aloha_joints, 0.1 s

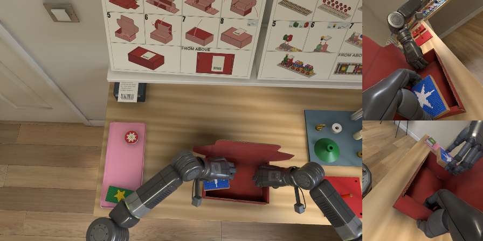R joints 79 26 -74 71 96 -70 -52, 562 -76 26, 0 -9 -100, 1 100 -9, 5, tips 14 36 123, 21 55 124, 5 56 124, -13 57 122, -28 57 109. L joints 79 38 -65 87 94 -70 -32, 545 111 108, 0 0 -100, -26 97 0, 88, tips 15 8 124, 21 -94 125, 4 -95 125, -12 -95 121, -28 -89 109. Torso joints 207. Base. Camera 369 202 1163, 33 6 -94, 16 -99 -1
[1.382, 0.661, -1.139, 1.519, 1.639, -1.227, -0.560, 0.92, 0.015, 0.008, 0.124, 0.021, -0.094, 0.125, 0.004, -0.095, 0.125, -0.012, -0.095, 0.121, -0.028, -0.089, 0.109, 1.378, 0.458, -1.299, 1.231, 1.684, -1.220, -0.907, 0.05, 0.014, 0.036, 0.123, 0.021, 0.055, 0.124, 0.005, 0.056, 0.124, -0.013, 0.057, 0.122, -0.028, 0.057, 0.109, 0.207, 0.000, 0.000, 0.000]

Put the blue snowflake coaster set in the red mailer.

[1.404, 0.515, -1.147, 1.389, 1.668, -1.278, -0.692, 0.76, 0.015, -0.007, 0.127, 0.021, -0.083, 0.126, 0.004, -0.092, 0.126, -0.012, -0.093, 0.122, -0.028, -0.089, 0.109, 1.370, 0.457, -1.303, 1.229, 1.682, -1.217, -0.909, 0.00, 0.016, 0.056, 0.115, 0.020, 0.048, 0.121, 0.004, 0.053, 0.122, -0.012, 0.053, 0.120, -0.027, 0.056, 0.109, 0.207, 0.000, 0.000, 0.000]
